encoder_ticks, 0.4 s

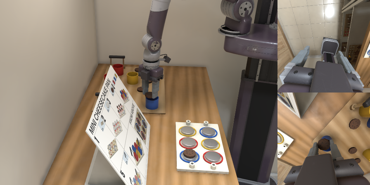R joints 52 53 8 107 -2 12 -28, 290 -483 950, -1 -1 -100, -37 -93 1, 41. L joints 4 25 18 103 0 34 -3, 442 212 1093, 0 0 -100, 0 -100 0, 94. Torso joints 865. Base. Camera 1437 -150 1594, -84 -28 -47, -32 95 0
2637,2646,2141,3270,2023,2181,1732,41,2088,2338,2253,3218,2046,2431,2010,94,865,0,0,2048

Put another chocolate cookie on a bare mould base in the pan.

2451,2644,2160,3278,2047,2158,1894,38,2088,2336,2253,3220,2047,2430,2008,94,865,0,0,2048
